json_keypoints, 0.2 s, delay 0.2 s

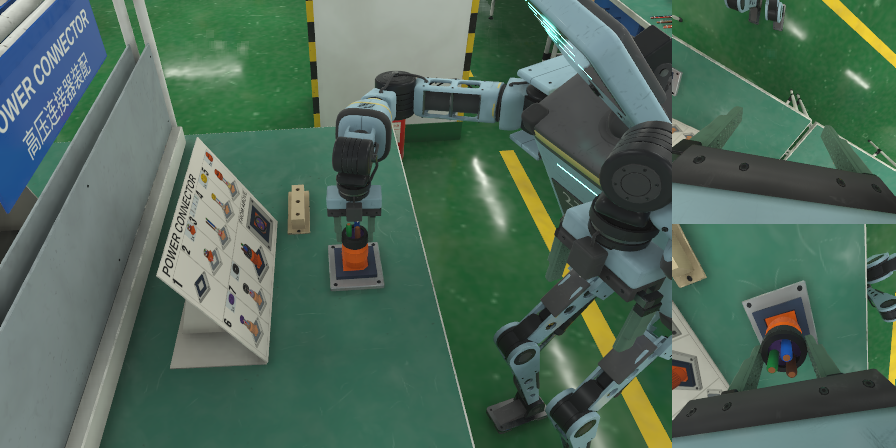R 525 -249 102, 0 0 -100, -92 40 0, 57. L 430 257 374, 0 0 -100, 0 100 0, 110. Base. Camera 866 545 898, -26 -70 -66, -92 38 -3
{"right": {"points": [525.0, -249.2, 222.4, 559.9, -264.5, 102.3, 489.4, -233.7, 102.5]}, "left": {"points": [430.4, 256.8, 494.4, 430.4, 321.6, 374.3, 430.5, 191.6, 374.5]}, "base": [0.0, 0.0, 0.000]}

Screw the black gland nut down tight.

{"right": {"points": [523.8, -249.8, 222.0, 566.8, -231.5, 102.3, 481.9, -266.7, 101.7]}, "left": {"points": [430.4, 256.7, 494.4, 430.5, 321.5, 374.3, 430.6, 191.5, 374.5]}, "base": [-0.1, 0.0, 0.000]}
